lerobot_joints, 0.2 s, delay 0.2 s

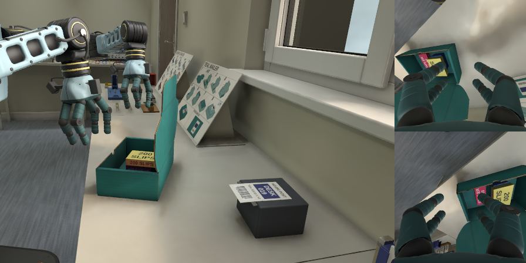R joints 84 35 -74 108 79 -102 -4, 468 -102 156, 17 -2 -98, 27 96 3, 60, tips 18 -37 131, 19 39 131, -19 39 131, -19 -38 131. L joints 87 49 -75 100 93 -89 -51, 509 169 168, 11 -22 -97, 21 96 -20, 49, tips 18 33 131, 19 -33 131, -19 -33 131, -19 33 131. Torso joints 550. Base. Camera 760 -758 397, -6 95 -31, 100 8 6
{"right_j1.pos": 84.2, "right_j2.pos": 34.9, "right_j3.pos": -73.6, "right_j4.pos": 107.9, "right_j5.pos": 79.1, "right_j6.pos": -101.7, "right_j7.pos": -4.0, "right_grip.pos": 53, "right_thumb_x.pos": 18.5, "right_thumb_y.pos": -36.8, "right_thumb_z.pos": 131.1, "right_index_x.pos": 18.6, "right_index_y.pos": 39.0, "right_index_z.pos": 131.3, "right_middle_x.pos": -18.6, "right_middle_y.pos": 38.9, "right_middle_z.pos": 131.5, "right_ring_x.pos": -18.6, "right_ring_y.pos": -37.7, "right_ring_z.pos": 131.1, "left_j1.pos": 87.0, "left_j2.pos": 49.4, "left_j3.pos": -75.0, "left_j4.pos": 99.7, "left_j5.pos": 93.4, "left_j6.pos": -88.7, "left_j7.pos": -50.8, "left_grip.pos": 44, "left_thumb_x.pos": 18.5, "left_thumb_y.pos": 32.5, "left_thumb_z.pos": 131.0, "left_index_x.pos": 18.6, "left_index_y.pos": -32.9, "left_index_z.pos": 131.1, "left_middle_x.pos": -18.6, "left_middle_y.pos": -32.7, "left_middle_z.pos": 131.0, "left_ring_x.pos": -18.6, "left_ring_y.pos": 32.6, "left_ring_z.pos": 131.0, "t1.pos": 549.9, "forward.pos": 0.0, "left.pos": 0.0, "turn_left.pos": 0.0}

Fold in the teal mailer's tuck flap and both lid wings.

{"right_j1.pos": 79.9, "right_j2.pos": 39.6, "right_j3.pos": -61.6, "right_j4.pos": 88.4, "right_j5.pos": 97.6, "right_j6.pos": -97.9, "right_j7.pos": -5.8, "right_grip.pos": 35, "right_thumb_x.pos": 18.5, "right_thumb_y.pos": -26.4, "right_thumb_z.pos": 131.1, "right_index_x.pos": 18.6, "right_index_y.pos": 27.4, "right_index_z.pos": 131.4, "right_middle_x.pos": -18.6, "right_middle_y.pos": 27.8, "right_middle_z.pos": 131.5, "right_ring_x.pos": -18.6, "right_ring_y.pos": -26.4, "right_ring_z.pos": 131.2, "left_j1.pos": 85.0, "left_j2.pos": 47.8, "left_j3.pos": -71.4, "left_j4.pos": 86.4, "left_j5.pos": 101.8, "left_j6.pos": -88.0, "left_j7.pos": -32.4, "left_grip.pos": 25, "left_thumb_x.pos": 18.5, "left_thumb_y.pos": 22.4, "left_thumb_z.pos": 130.1, "left_index_x.pos": 18.6, "left_index_y.pos": -17.4, "left_index_z.pos": 129.0, "left_middle_x.pos": -18.6, "left_middle_y.pos": -17.2, "left_middle_z.pos": 128.9, "left_ring_x.pos": -18.6, "left_ring_y.pos": 17.1, "left_ring_z.pos": 128.8, "t1.pos": 549.9, "forward.pos": 0.1, "left.pos": -0.1, "turn_left.pos": 0.0}
